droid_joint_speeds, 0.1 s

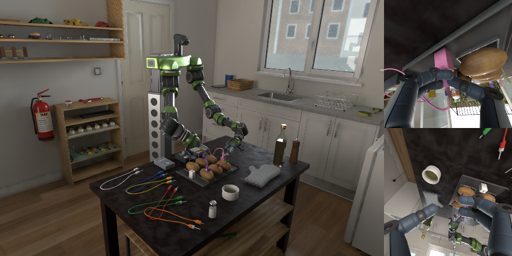R joints 62 58 52 60 -91 142, 527 -725 993, 28 44 -85, -96 10 -26, 34, tips 0 -26 129, 12 25 131, -12 25 131. L joints -34 44 45 61 -63 148, 529 -294 819, -49 -46 -74, 49 -85 20, 0, tips 0 7 128, 12 0 126, -12 -13 131. Torso joints 518. Base. Camera 955 -1832 1549, -38 87 -32, 91 40 2

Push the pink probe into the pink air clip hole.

[0.00, 0.01, -0.03, 0.00, 0.01, -0.01, 0.74, 0.000, 0.000, 0.000, 0.000, 0.000, 0.000, 0.000, 0.000, 0.000, -0.01, 0.03, -0.08, 0.02, 0.03, -0.04, 1.00, 0.000, 0.000, 0.000, 0.000, 0.000, 0.000, 0.000, 0.000, 0.000, 0.000, 0.000, 0.000, 0.00]
